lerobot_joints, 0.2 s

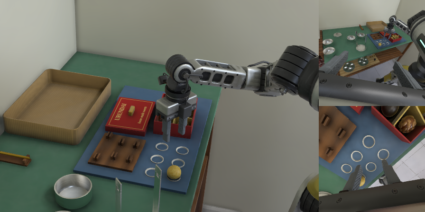R joints -49 33 63 124 -120 107 71, 130 -509 89, 0 0 -100, -100 2 0, 48. L joints 37 53 -4 141 -63 72 -16, 271 91 385, 6 -91 -41, -100 -3 -8, 110. Torso joints 437. Base. Camera 941 270 878, -59 -61 -53, -74 67 5
{"right_j1.pos": -49.0, "right_j2.pos": 32.5, "right_j3.pos": 63.0, "right_j4.pos": 123.7, "right_j5.pos": -119.9, "right_j6.pos": 106.5, "right_j7.pos": 71.0, "right_grip.pos": 44, "left_j1.pos": 37.5, "left_j2.pos": 53.1, "left_j3.pos": -4.2, "left_j4.pos": 141.5, "left_j5.pos": -63.2, "left_j6.pos": 71.8, "left_j7.pos": -16.4, "left_grip.pos": 100, "t1.pos": 437.1, "forward.pos": 0.0, "left.pos": 0.0, "turn_left.pos": 0.0}

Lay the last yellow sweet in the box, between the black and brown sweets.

{"right_j1.pos": -47.9, "right_j2.pos": 37.1, "right_j3.pos": 55.2, "right_j4.pos": 129.0, "right_j5.pos": -119.2, "right_j6.pos": 105.3, "right_j7.pos": 83.4, "right_grip.pos": 44, "left_j1.pos": 37.6, "left_j2.pos": 53.1, "left_j3.pos": -4.2, "left_j4.pos": 141.4, "left_j5.pos": -63.2, "left_j6.pos": 71.8, "left_j7.pos": -16.4, "left_grip.pos": 100, "t1.pos": 436.7, "forward.pos": -0.1, "left.pos": 0.1, "turn_left.pos": 0.0}
